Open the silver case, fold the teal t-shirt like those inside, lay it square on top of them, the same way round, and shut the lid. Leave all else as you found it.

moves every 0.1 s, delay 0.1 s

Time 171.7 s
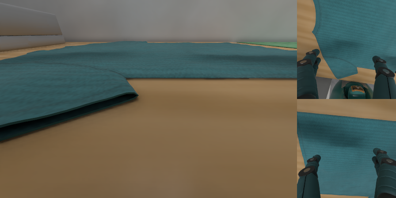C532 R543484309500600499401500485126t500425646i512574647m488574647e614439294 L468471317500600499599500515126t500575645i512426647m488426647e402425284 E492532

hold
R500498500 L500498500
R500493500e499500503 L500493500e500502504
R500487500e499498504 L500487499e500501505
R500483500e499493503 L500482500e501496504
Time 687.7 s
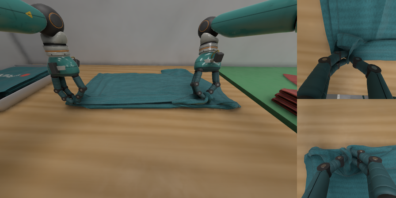C535 R552556335499587450400500502001t500497645i512515647m488515646e587491299 L431559330500599486600500499001t500513646i512497647m488494646e416488265 E486535

R500493485507502500500 L499492485504497501500
R500492483507502500500 L499491483505497500500
R500492482507502499500 L499491483505497499500
R499492482508502499500 L499493482505497500500
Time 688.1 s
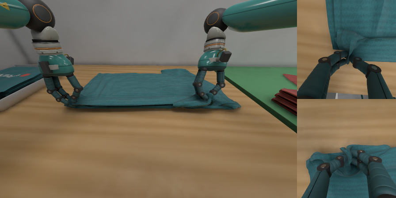C535 R552553327499592460400500505001t500497645i512515647m488515646e600488294 L431555323500600494600500503001t500513646i512497647m488494646e403486258 E486535

R499493481509503500500 L499495482505496500500
R500494479509503500500 L500497481504496500500
R500495478510503500500 L500499481502494500500
R500497478510503499500 L499501480501491500500
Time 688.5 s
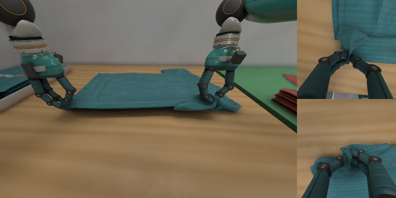C535 R552550320498596472400500508001t500497645i512515647m488515646e611485288 L431553316499600500600501508000t500513646i512497647m488494646e394486251 E486535

R499499476509505499500 L499503479500490500500
R498500475507507499500 L499503480500490500500
R499503472507509499500 L499504483500489499500
R499504472507510498500 L499503487500489499500
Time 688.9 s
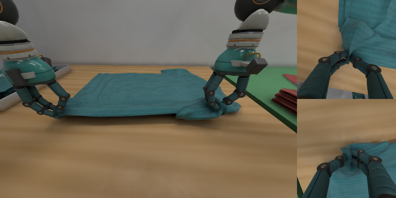C535 R551551308497599486402500519001t500497645i512515647m488515646e619483282 L431555306500600500597500525000t500513646i512497647m488494646e389487245 E486535

R499505473507510498500 L499502492499489500500
R499505477507510498500e508496492 L500500497500489500500
R500504484507510498500 L501499500500489500500
R500501491505511499500 L500498502500488500500
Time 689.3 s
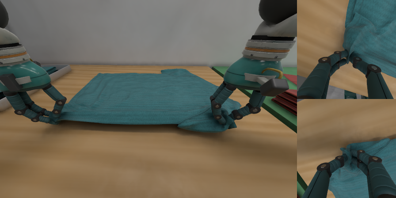C535 R551553298499600498406500533001t500497645i512515647m488515646e622482279 L431555304500600500591500541000t500513646i512497647m488494646e388487244 E486535

R500501497502513499500 L500499502499488500500
R500498502501514500500 L500497503500488500500
R500496504500514500500 L500496504500488500500
R500495504500514500500 L500496504500487500500
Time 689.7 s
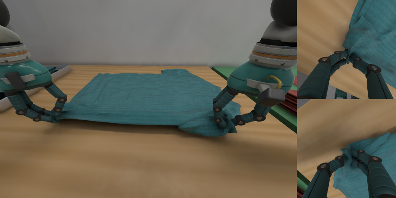C535 R551552298499600500414500551001t500497645i512515647m488515646e623482278 L431554306500600500583500556000t500513646i512497647m488494646e388487244 E486535

R500495505500514500500 L500496504500487500500
R500494506500513500500 L500496504500488501500
R500494507500513500500 L501496504500488501500
R500494508500514500500 L501496505500488500500
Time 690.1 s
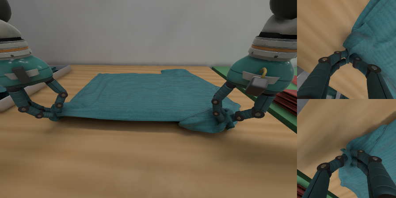C535 R551550301499600500425500567001t500497645i512515647m488515646e622482279 L431552307500600499571501571000t500513646i512497647m488494646e389487246 E486535

R500494508500514500500 L500497505500488500500
R500494508500513500500 L500497505500488500500
R500495508500513499500 L500497505500489500500
R500495507500513499500 L500497505500489500500t500471482m500520489
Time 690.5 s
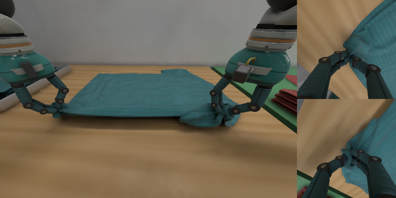C535 R551548304499600500438500579001t500497645i512515647m488515646e621481280 L432551309500600499559501581000t500510645i512498647m488497645e391487247 E486535

R500496508500513500500 L500497506501489500500
R501496508500513500500 L501497506501489500500
R501496508500512500500 L501497507500489500500
R500496509501512500500 L501498507500489500500
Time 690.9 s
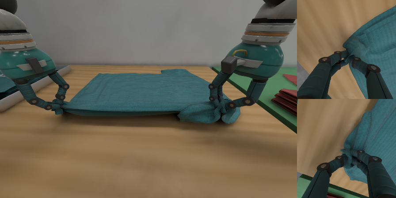C535 R551546308500600500456500590001t500497645i512515647m488515646e620481281 L432550312500600500543500590000t500510645i512498647m488498645e392487249 E486535

R500497510501511500500 L500498507500490501500
R500497510500511500500 L500498507500490501500
R500497510500511500500 L500498508500491500500
R501498509500510500500 L501498508500491500500
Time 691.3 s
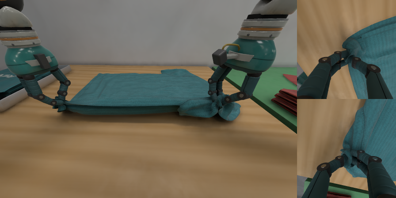C535 R550544311499600500469500595001t500497645i512515647m488515646e619482282 L432549315500600500531500595000t500510645i512498647m488498645e394487251 E486535

R501498509500510499500 L500498507500491500500
R501497509500509499500 L500498507500492500500
R500498509500508500500 L500499506500493500500
R500498508500508500500 L500499506500493501500
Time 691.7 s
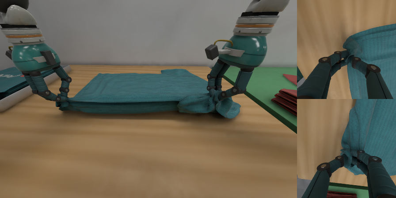C535 R550543315500600500483500598001t500497645i512515647m488515646e617482283 L433548318501600499519501598000t500510645i512498647m488498645e396487253 E486535

R501498507500508500500 L500499506500494501500
R501498506501506500500 L500499505500495500500
R501499504 L500500503
R501500502500501499500
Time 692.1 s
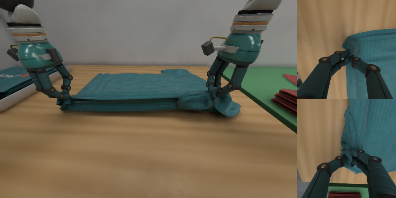C535 R550543318499600500492500600001t500497645i512515647m488515646e617482284 L433548320500600499511501599000t500510645i512498647m488498645e398486254 E486535

L499500500
hold
hold
hold
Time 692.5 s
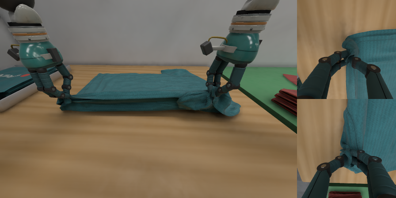C535 R550543318500600500493500600001t500497645i512515647m488515646e616482284 L433547320500600499511501599000t500510645i512498647m488498645e398486254 E486535

hold
R500504499 L500503499
R498508498 L501506498501499501500
R497510497 L501509498
R497511498 L501509499
R498512499 L501509500
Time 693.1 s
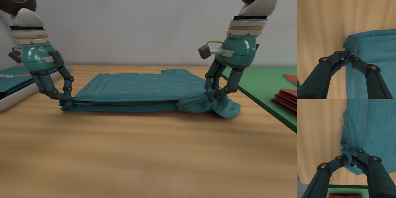C535 R549546317500600500493500600001t500497645i512515647m488515646e616484285 L434550320500600500510500600000t500510645i512498647m488498645e398488254 E486535

R499512501 L501508502
R500510505 L501507505
R500509510 L501507509
R499509514e495502505 L501507511
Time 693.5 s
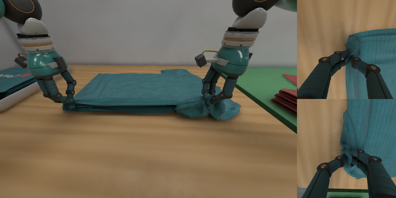C535 R548550319500600500493500600001t500497645i512515647m488515646e614487285 L434553321500600500510500600000t500510645i512498647m488498645e400489255 E486535

R499509516 L500507511
R500508515 L500507510
R500507514 L500506510
R501507513 L500507509
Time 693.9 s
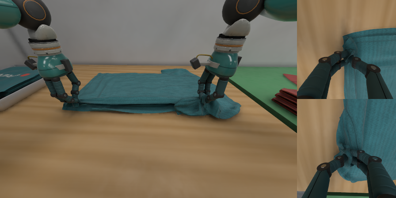C535 R548554326500600500493500600001t500497645i512515647m488515646e611488287 L434556327500600500510500600000t500510645i512498647m488498645e404490258 E486535

R501507512 L500507509
R501506511 L500505509
R501506510 L500505508
R501504510 L500504506
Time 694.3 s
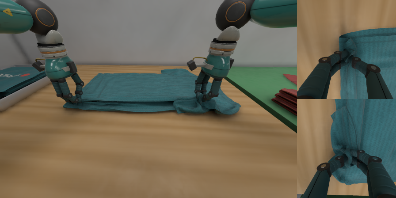C535 R548557331500600500492500600001t500497645i512515647m488515646e609490288 L434559330500600500510500600000t500510645i512498647m488498645e408491261 E486535

R501503508 L500504505
R500502504
hold
hold
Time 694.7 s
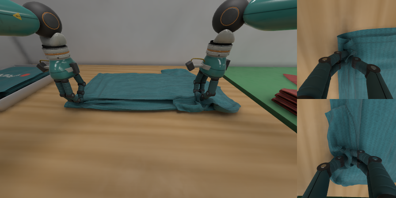C535 R548558333500600500492500600001t500497645i512515647m488515646e608490289 L434559332500600500510500600000t500510645i512498647m488498645e410491261 E486535

R501500500
hold
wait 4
R500500502t500529480m500476489 L500501502
R500501504t500519487i500482492m500483493 L500501503t500480488i500515490m500511493
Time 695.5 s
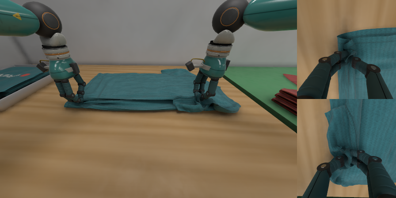C535 R548558334500600500492500600001t500497645i512515647m488515646e608490289 L434560332500600500510500600000t500510645i512498647m488498645e410491262 E486535

R500501504t500493498i500502499m500503499 L500501504t500502498i500491498m500489500
R501501504t500474501i500520500m500520500 L499501504t500523501i500471500m500472502
R501500504t500468501i500525500m500524500 L500501503t500529502m500472502
R500500503t500468500i500522500m500523500 L500500503t500530501i500472501m500472501
